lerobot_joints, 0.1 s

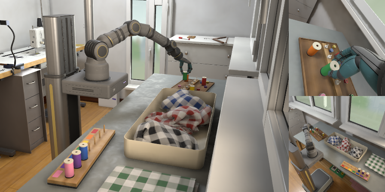R joints -60 60 -13 60 -18 26 43, 469 492 94, 5 2 -100, 88 47 5, 23, tips 12 19 105, 20 55 106, 5 54 105. Torso joints 553. Base. Camera 774 -1443 580, -28 91 -32, 95 30 2
{"j1.pos": -60.4, "j2.pos": 59.7, "j3.pos": -12.5, "j4.pos": 60.4, "j5.pos": -18.0, "j6.pos": 25.9, "j7.pos": 43.3, "grip.pos": 28, "thumb_x.pos": 12.1, "thumb_y.pos": 19.3, "thumb_z.pos": 104.7, "index_x.pos": 20.4, "index_y.pos": 54.9, "index_z.pos": 106.0, "middle_x.pos": 5.0, "middle_y.pos": 54.2, "middle_z.pos": 105.1, "t1.pos": 553.4, "forward.pos": 0.0, "left.pos": 0.0, "turn_left.pos": 0.0}

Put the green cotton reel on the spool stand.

{"j1.pos": -58.1, "j2.pos": 50.0, "j3.pos": -10.6, "j4.pos": 64.7, "j5.pos": -16.4, "j6.pos": 33.0, "j7.pos": 39.9, "grip.pos": 10, "thumb_x.pos": 14.1, "thumb_y.pos": 32.8, "thumb_z.pos": 101.9, "index_x.pos": 19.3, "index_y.pos": 46.8, "index_z.pos": 104.0, "middle_x.pos": 5.0, "middle_y.pos": 49.7, "middle_z.pos": 103.3, "t1.pos": 553.4, "forward.pos": -0.1, "left.pos": -0.1, "turn_left.pos": 0.0}
